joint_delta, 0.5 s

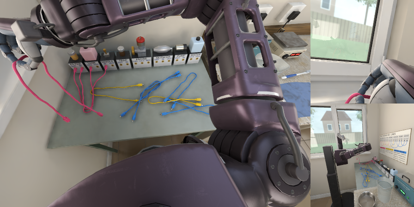R joints 108 22 -89 118 -123 29 -89, 385 193 351, -15 68 -71, 69 59 42, 0, tips 14 28 90, 16 41 91, 6 38 53, -8 36 46, -18 35 43. Torso joints 639. Base. Head -19 62. Camera 112 -22 521, 44 -15 -88, -33 -94 0

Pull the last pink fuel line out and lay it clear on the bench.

R501501501502501501501500t502512494i503489491m500500500r500500500l500500500 B500500500 E501500
